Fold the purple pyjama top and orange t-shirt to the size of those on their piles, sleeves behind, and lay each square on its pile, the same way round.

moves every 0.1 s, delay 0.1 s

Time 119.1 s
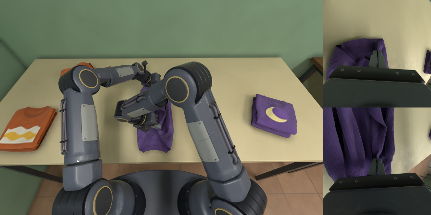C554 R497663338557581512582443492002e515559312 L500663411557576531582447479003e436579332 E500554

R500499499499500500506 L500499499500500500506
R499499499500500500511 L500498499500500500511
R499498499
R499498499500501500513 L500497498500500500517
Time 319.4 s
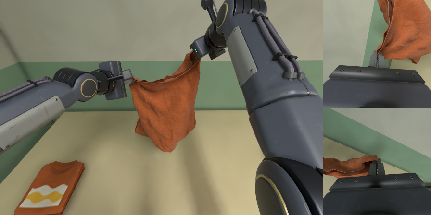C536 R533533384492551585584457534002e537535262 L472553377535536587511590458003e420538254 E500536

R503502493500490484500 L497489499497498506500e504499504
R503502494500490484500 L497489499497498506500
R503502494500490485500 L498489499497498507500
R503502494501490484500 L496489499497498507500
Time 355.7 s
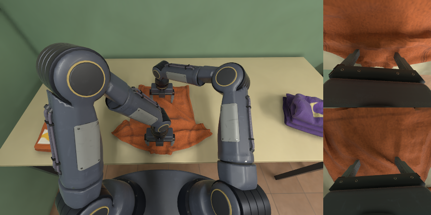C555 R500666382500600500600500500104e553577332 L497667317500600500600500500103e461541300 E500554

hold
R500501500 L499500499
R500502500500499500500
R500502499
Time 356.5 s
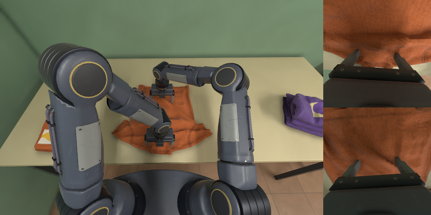C555 R500667382500600500600500501104e553578333 L497667317499600501600501500103e462541300 E500554

hold
hold
R500500501 L500500498
R500500504
R500500507 L500500498
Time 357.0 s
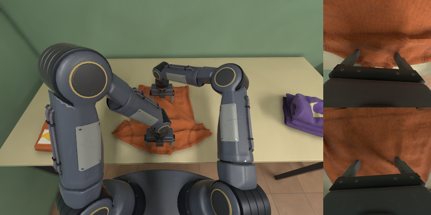C554 R500667384500600500600500501104e553578333 L497667317499600501600501500103e462541300 E500554

R500499509
R500499509 L500501498
R500500509 L500501498499500499500
R500500510500501500500 L500500497
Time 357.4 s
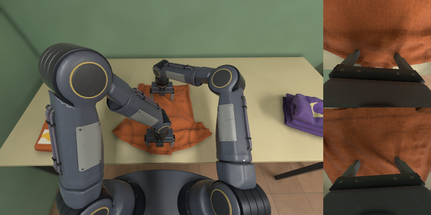C554 R500667387500600500600500501104e551581334 L497668316500600500600500500103e462541300 E500554

R500500510
R500500509 L500501497
R500500509
R500499508
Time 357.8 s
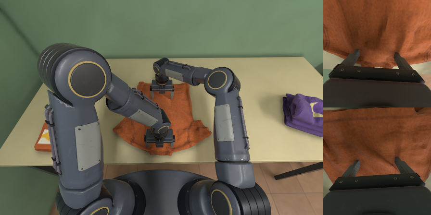C554 R500668392500600500600500500104e549584335 L497668316500600500600500500103e462541300 E500554

R500500506
hold
hold
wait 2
R500490499502500500500 L499491499
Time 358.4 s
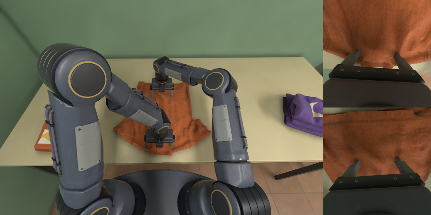C554 R500668393500600500600500500104e548585335 L497668316500600500600500500103e462541300 E500554

R499480500504500500490 L498481500500499500490
R497473500507500500500 L495474502500499500490
R495472502509500500480 L490472505500500500480
R490474508510500500500 L480473510
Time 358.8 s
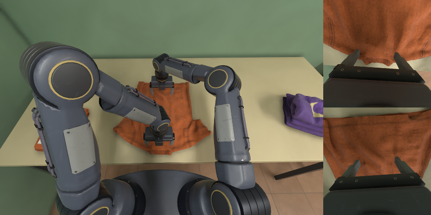C555 R500660394500600507600500500104e549577332 L496660316500600500600500501090e454536295 E500554

R484478513509500500468 L471477515500500500488
R479481516509500500500 L463480519
R477484517509500500482 L459483519500500500489
R476488518510500500500 L458487520
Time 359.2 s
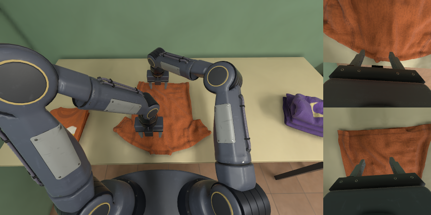C555 R493651399500598520600500500065e543574331 L483650324501600500600499501065e440534289 E500554

R475492517510500501491e480508502 L459491521500500501491
R476496515509500500500e481511502 L462496521
R476499514509500500491e478511501 L465499520501500500491
R473501513509500500500 L465500521
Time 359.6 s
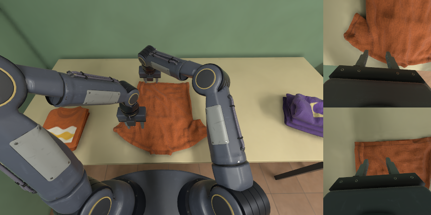C555 R482648407500594533600500500045e534578331 L466647333500600499600500500045e432535287 E500554

R471502513509500500492 L465501522500500501492
R470504513508500500500 L465501524500500501500
R471506512508500501495 L467502523500500500495
R475507509507500500500 L472502519
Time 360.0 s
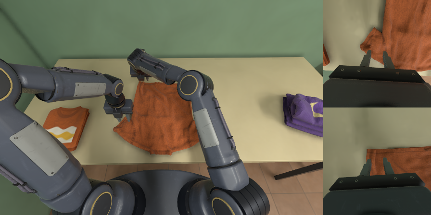C555 R468650413500589545600500500029e522585330 L449648344501600500600499500029e427537289 E500554

R482505506506500500500 L481501513
R491502502 L491500507501500501500
R498500500
L501499500
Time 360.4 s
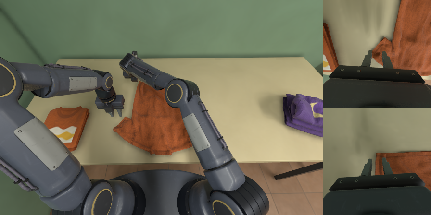C555 R463652415500587550600500500029e517588329 L444648348500600500600500500029e426538291 E500554

hold
hold
hold
R502499499 L502499499
R503499499
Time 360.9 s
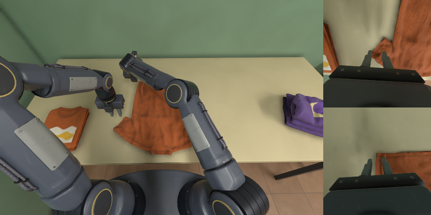C555 R463652415500587550600500500029e517589329 L444648348500600500600500500029e426538291 E500554

hold
hold
hold
R501499498 L501500499500503500500
R501499497 L502500498500507500500
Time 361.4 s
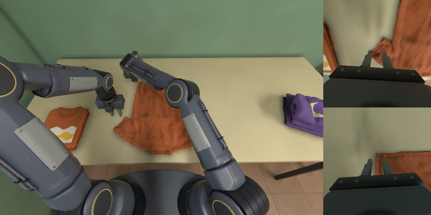C555 R464652415500587550600500500029e517588329 L444649348500600500600500499029e426538291 E500554

R500501496 L502502497500511500500
R500502495 L501504497500514500500
R500504496 L501507497500515500500
R500505497 L501509497500516500500
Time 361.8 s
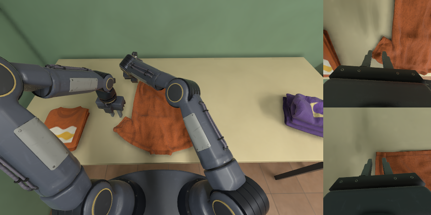C555 R463653414500587550600500500029e517587329 L445650347500600500599500483029e425539292 E500554

R501508496 L502511497500516500500
R501508497500499500500 L502512496500516500500
R501509498 L502513497500516500500
R501510498 L501514498500516501500
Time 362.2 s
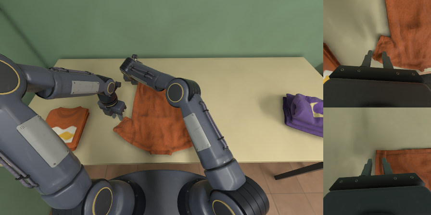C555 R463656413500587550600500500029e518588330 L445655346500600500592499461029e424541295 E500554

R501514499 L501519497500515501500
R501516499 L502521497500514500500
R500516499 L502520497500511500500e495511514
R500512499 L501515498501508500500e496509511
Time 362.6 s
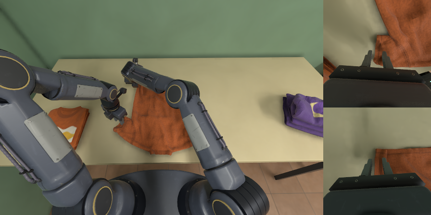C555 R463664413500587550600500501029e517591330 L445664345500600499580500440029e423545301 E500554

L501508499
R501501499 L501502499500501500500
hold
L500499499500500500500
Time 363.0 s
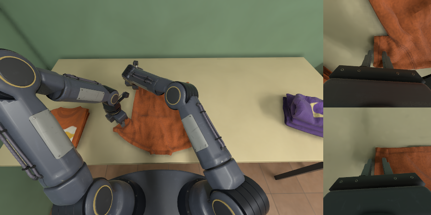C555 R463665413500587550600500501029e517592330 L445667345500600500578500437029e423546302 E500554

hold
hold
R501500499 L501500499
R501501500500500499500 L502501499499500499500
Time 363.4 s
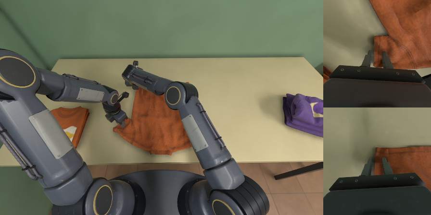C555 R463665413500587550600500501029e517592331 L445667345500600500578500437029e423546302 E500554

R502501501500500498500 L502502499
R501501501500500498500 L501501499499500498500
R501502500500500498500 L501501499
R501502500 L501501499499500499500
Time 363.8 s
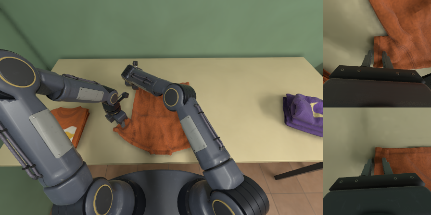C555 R463667414503587550600497501029e515595330 L445668345502600498578497437029e422547303 E500554

R502502501500500498500 L501501499499500499500
R502503501500500498496 L501501499499500499496
R503502499 L502501498499500499500
R504502499500500500492 L503502498500500500492
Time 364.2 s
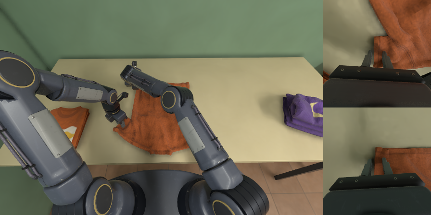C554 R464667415504587550600495501029e513596330 L446668345504600496578494437022e421548304 E500554

R505502500 L503501498500500500500
R505502499500501500489 L503501497500500500496
R504502499 L503501497
R504503499500500500494 L503502497500500501496
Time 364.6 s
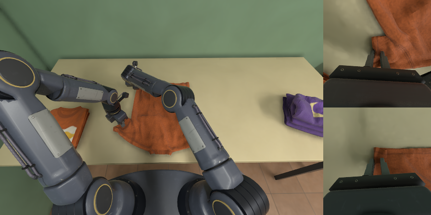C554 R465667415505586550600494500013e514596330 L447668344504600496578494438014e421548304 E500554

L503501497
R504503499499500501497 L503501497500500500496
R505503499 L503501497
R505503499500500500495 L503502497500500500495
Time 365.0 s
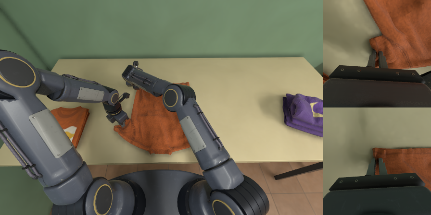C554 R465667415504586550600495500009e515595331 L447668344504600496578494438009e422547304 E500554

R504503499500500500495
L501501498
hold
hold
R502503498499500500490 L500502499500500500490
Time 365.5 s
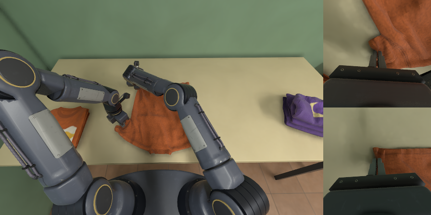C554 R466666415504586550600495500003e516594331 L448668343504600496578494437003e422547304 E500554

hold
hold
R501503499
L501501499
hold
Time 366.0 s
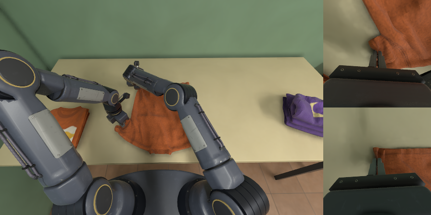C554 R466666415504587550600495500003e516594331 L448668343504600496578494437003e422547304 E500554

R501504499500500500500
hold
hold
R502501499499499502500 L501494499501498502500
R503497498499498505500 L503486499502494503500
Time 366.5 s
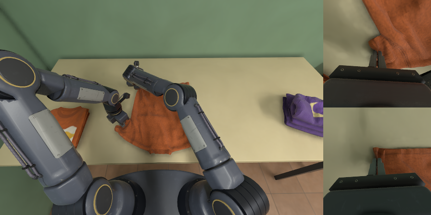C554 R466666415503587550600496501003e516594331 L448667343504600497579495438003e422547303 E500554

R504493498499497508500 L508477498504491505500
R506488498499497509500 L512472498504489506500
R507487498498497509500 L515472498503488506500
R508489499498497508500 L519475499502488504500
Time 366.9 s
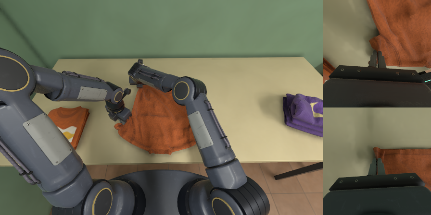C554 R468663414491587548600508505003e526587333 L452656343496600502587504451003e428540296 E500554

R509491499499497507500 L523478499502488503500
R511491499499497506500 L528481499502488503500
R512492499499497506500 L530484499501489503500
R512494499499497506500 L531487499501489503500
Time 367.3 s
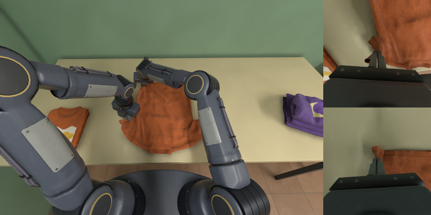C555 R473659414480587546598518509002e535584334 L464648343490599503594510469003e435537293 E500554

R512496499499497505500 L531491499501489503500
R513496499499497505500 L533493499501489503500
R513498499498497505500 L533496499501489502500
R513499499499497506500 L534499499501489502500
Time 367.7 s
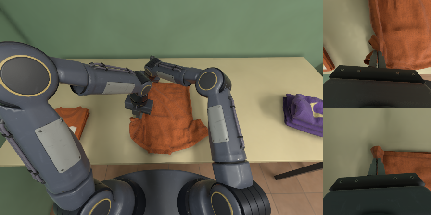C555 R477658414472586543596525513002e544583334 L476645343486599503598514483003e444537296 E500554

R513500499499497506500 L532503499500490503500
R513500499499497506500 L533505499500489503500
R512502499499497506500 L532507499500488502500
R512503499499497506500 L531510499500488502500
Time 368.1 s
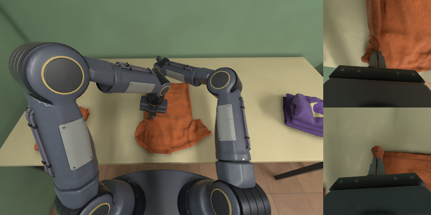C555 R482659414463584541593533516002e554584335 L490647342482598500598518499003e456540301 E500554

R511504499498497506500 L528515499500488503500
R510506499498497506500 L526519499500487504500
R508508499499497507500 L521523499500486503500
R506508498499497508500 L516525499500486503500
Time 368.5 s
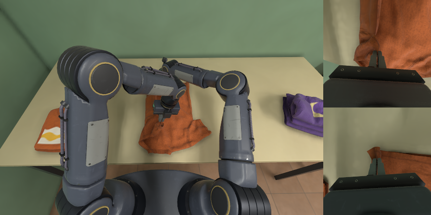C555 R487662414453580537588543520002e562590336 L501657342477597495595523520003e469547306 E500554

R504507498499497507500 L510522499500488503500
R502505499499498505500 L506518499500491502500
R500503499 L502510499500495501500
hold
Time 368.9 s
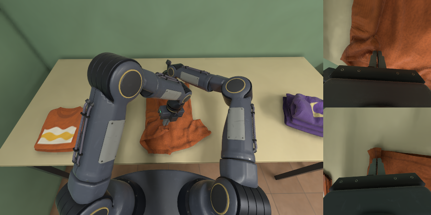C555 R487664414447578534585549521002e567595336 L504663342475596492592526530003e476552309 E500554

hold
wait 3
R498499499500499500500 L498499499
hold
hold
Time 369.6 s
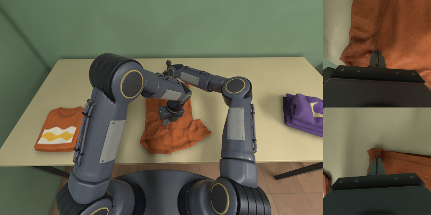C555 R487664414447578534585548522002e566595336 L503663342475596492592526530003e476552309 E500554

hold
L501500500500497500500
L502500501500493500500
L503500502500489500500
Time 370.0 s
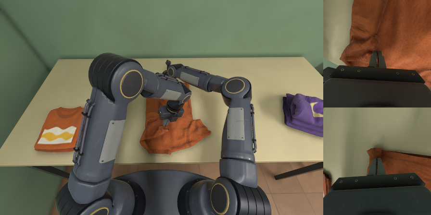C555 R487664414447578534585548522002e566595336 L504663342475596491591526532003e476552310 E500554

R500499500 L504500502500486499500
R500499500501501500500 L504501501500485499500
L503501502500484499500
L502502502500484500500
